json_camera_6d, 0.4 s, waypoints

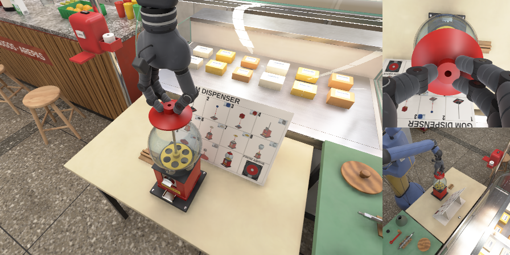R -51 -57 466, 1 67 74, -88 -34 32, 19, tips 0 -22 176, 15 21 178, -15 19 178. Base. Camera 709, -2 -68 -74
{"arm": {"position": [-0.051, -0.057, 0.466], "rotation": [-0.466, 0.659, -0.591, -0.885, -0.337, 0.323], "gripper": 0.019, "thumb": [0.000, -0.022, 0.176], "index": [0.015, 0.021, 0.178], "middle": [-0.015, 0.019, 0.178]}, "base": [0.000, 0.000, 0.000]}

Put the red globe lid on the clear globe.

{"arm": {"position": [-0.051, -0.051, 0.473], "rotation": [-0.466, 0.658, -0.591, -0.884, -0.337, 0.323], "gripper": 0.005, "thumb": [0.000, -0.010, 0.171], "index": [0.015, 0.011, 0.174], "middle": [-0.015, 0.009, 0.175]}, "base": [0.000, 0.000, 0.000]}
